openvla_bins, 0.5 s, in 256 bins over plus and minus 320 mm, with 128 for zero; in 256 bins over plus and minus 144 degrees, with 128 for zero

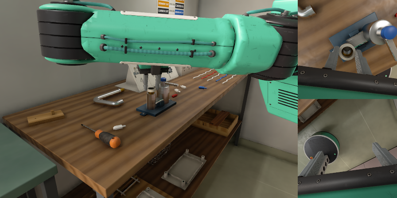R 744 -378 1051, -1 93 36, 87 -17 46, 110. L 10 -50 796, -6 81 58, 97 -9 23, 37. Base. Camera 351, 1 -93 -36

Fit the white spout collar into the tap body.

128 128 128 128 128 128 255 129 128 128 128 128 128 0 128 128 128
